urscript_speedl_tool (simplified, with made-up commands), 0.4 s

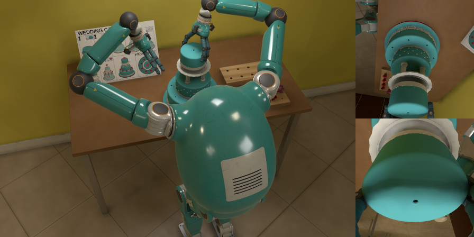R 69 1057 1316, -27 93 -24, 68 1 -73, 116, tips 0 -67 146, 12 66 147, -12 66 147. L -121 1021 1224, 30 94 17, -47 0 88, 126, tips 0 102 126, 12 -102 129, -12 -102 128. Base. Camera 2104, 0 76 65, 100 0 0

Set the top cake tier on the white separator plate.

right: speedl(in_tool([0.024, 0.000, 0.041, -0.01, 0.02, 0.00]), a=5)
right: rq_move(50)
right: set_thumb([0.000, 0.000, 0.000])
right: set_index([0.000, 0.000, 0.000])
right: set_middle([0.000, 0.000, 0.000])
left: speedl(in_tool([0.000, 0.000, 0.000, 0.00, 0.00, 0.00]), a=5)
left: rq_move(0)
left: set_thumb([0.000, 0.000, 0.000])
left: set_index([0.000, 0.000, 0.000])
left: set_middle([0.000, 0.000, 0.000])
set_base([0.000, 0.000, 0.000])
